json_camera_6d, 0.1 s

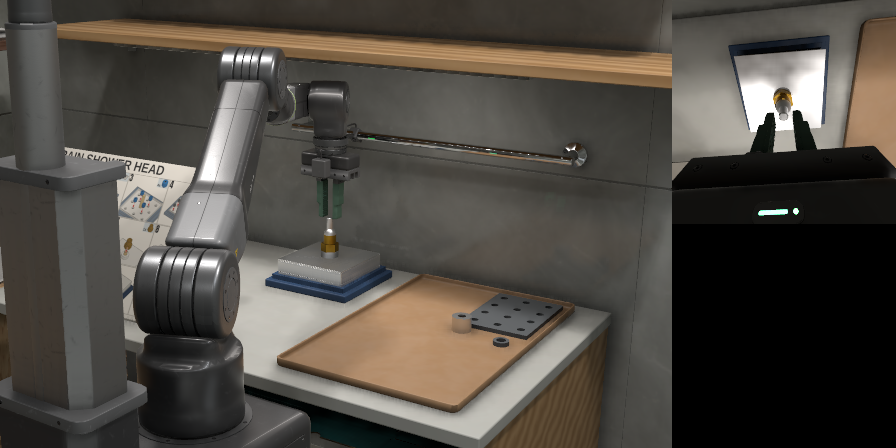R -12 -25 2028, -1 96 27, 85 15 -51, 22. Base. Camera 677, 1 -96 -27
{"arm": {"position": [-0.012, -0.025, 2.028], "rotation": [0.531, -0.223, 0.817, 0.847, 0.146, -0.511], "gripper": 0.022}, "base": [0.000, 0.000, 0.000]}

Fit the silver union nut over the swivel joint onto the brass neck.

{"arm": {"position": [0.000, -0.038, 2.011], "rotation": [0.531, -0.229, 0.816, 0.847, 0.146, -0.511], "gripper": 0.049}, "base": [0.000, 0.000, 0.000]}
